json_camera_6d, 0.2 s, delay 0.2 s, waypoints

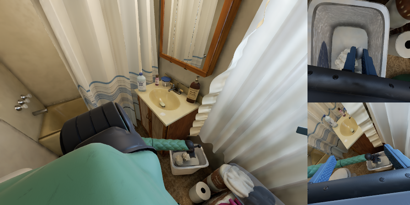R 498 96 318, -26 -14 96, 94 19 28, 110. L 393 518 1011, 43 70 57, -8 66 -75, 14. Camera 1495, 0 -75 -66
{"right": {"position": [0.498, 0.096, 0.318], "rotation": [0.221, -0.972, -0.083, 0.941, 0.190, 0.281], "gripper": 0.110}, "left": {"position": [0.393, 0.518, 1.011], "rotation": [0.900, -0.273, -0.340, -0.082, 0.661, -0.746], "gripper": 0.014}}

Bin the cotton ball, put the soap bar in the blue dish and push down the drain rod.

{"right": {"position": [0.498, 0.095, 0.319], "rotation": [0.220, -0.972, -0.084, 0.941, 0.189, 0.280], "gripper": 0.110}, "left": {"position": [0.393, 0.518, 1.011], "rotation": [0.900, -0.273, -0.340, -0.082, 0.661, -0.746], "gripper": 0.041}}
